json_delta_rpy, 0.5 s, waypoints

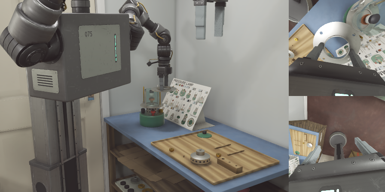R 555 -102 606, 0 0 -100, 0 -100 0, 110. L -21 733 264, 0 0 -100, -22 98 0, 83. Base. Camera 832 -853 639, -51 83 -23, 85 52 -2

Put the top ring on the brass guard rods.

{"right": {"position": {"x": -0.1, "y": -0.6, "z": 0.8}}, "left": {"position": {"x": -99.6, "y": 57.5, "z": 70.4}, "rotation": {"roll": 0.3, "pitch": 0.2, "yaw": 9.7}, "grip": 0.66}}
